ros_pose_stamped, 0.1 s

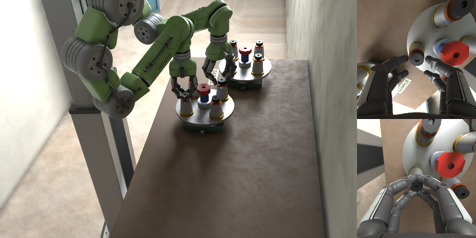R 220 -32 148, 0 0 -100, 100 4 0, 0, tips 19 -6 146, 18 5 146, -18 4 146, -18 -3 146. L 341 73 147, 0 0 -100, -90 -43 0, 34, tips 19 25 147, 18 -25 147, -18 -26 147, -18 25 147. Base. Camera 361 -1171 960, -12 77 -63, 99 8 -8
right_pose: {position: {x: 0.2199, y: -0.0324, z: 0.1480}, orientation: {x: 0.693, y: 0.721, z: -0.001, w: 0.000}}
right_gripper: {position: 0.0000}
right_thumb: {thumb_x: 0.0191, thumb_y: -0.0058, thumb_z: 0.1464}
right_index: {index_x: 0.0184, index_y: 0.0055, index_z: 0.1462}
right_middle: {middle_x: -0.0184, middle_y: 0.0038, middle_z: 0.1463}
right_ring: {ring_x: -0.0184, ring_y: -0.0033, ring_z: 0.1465}
left_pose: {position: {x: 0.3406, y: 0.0730, z: 0.1473}, orientation: {x: 0.846, y: -0.533, z: 0.000, w: 0.001}}
left_gripper: {position: 0.0345}
left_thumb: {thumb_x: 0.0185, thumb_y: 0.0254, thumb_z: 0.1467}
left_index: {index_x: 0.0184, index_y: -0.0251, index_z: 0.1468}
left_middle: {middle_x: -0.0184, middle_y: -0.0256, middle_z: 0.1467}
left_ring: {ring_x: -0.0184, ring_y: 0.0253, ring_z: 0.1466}
base: {forward: 0.0000, left: 0.0000, turn_left: 0.000}

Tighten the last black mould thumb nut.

right_pose: {position: {x: 0.2199, y: -0.0330, z: 0.1477}, orientation: {x: 0.688, y: 0.725, z: -0.002, w: 0.000}}
right_thumb: {thumb_x: 0.0181, thumb_y: -0.0063, thumb_z: 0.1444}
right_index: {index_x: 0.0184, index_y: 0.0040, index_z: 0.1437}
right_middle: {middle_x: -0.0184, middle_y: 0.0028, middle_z: 0.1439}
right_ring: {ring_x: -0.0184, ring_y: -0.0028, ring_z: 0.1440}
left_pose: {position: {x: 0.3423, y: 0.0736, z: 0.1469}, orientation: {x: 0.809, y: -0.587, z: 0.000, w: 0.001}}
left_gripper: {position: 0.0249}
left_thumb: {thumb_x: 0.0185, thumb_y: 0.0202, thumb_z: 0.1467}
left_index: {index_x: 0.0184, index_y: -0.0199, index_z: 0.1468}
left_middle: {middle_x: -0.0184, middle_y: -0.0204, middle_z: 0.1467}
left_ring: {ring_x: -0.0184, ring_y: 0.0202, ring_z: 0.1466}
base: {forward: 0.0000, left: -0.0001, turn_left: 0.000}
